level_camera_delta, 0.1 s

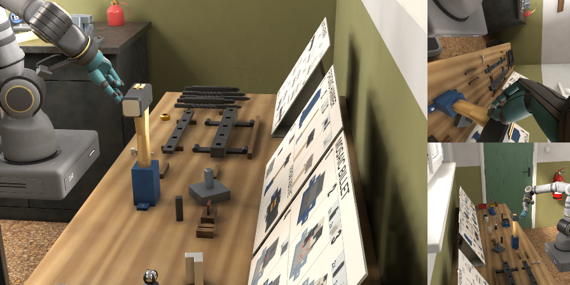R -205 376 1232, 54 82 -17, 14 11 98, 1, tips 15 29 105, 15 48 106, 5 38 53. Camera 1396, -1 36 93, 100 2 0

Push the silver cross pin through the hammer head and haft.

R507500500500500500499t501514495i501485494m500500500
